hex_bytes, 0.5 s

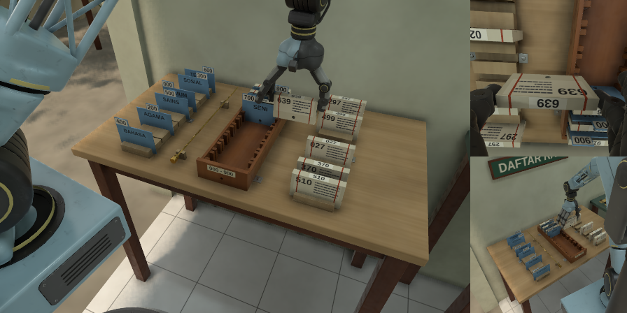R 160 464 797, 0 100 0, -92 0 40, 118, tips 0 -73 176, 30 98 175, 0 69 179, -30 96 176. Base. Camera 613, -1 64 77, 100 2 0

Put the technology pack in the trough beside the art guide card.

716D038687F3804802525800800800800800800800800800800800800800800800
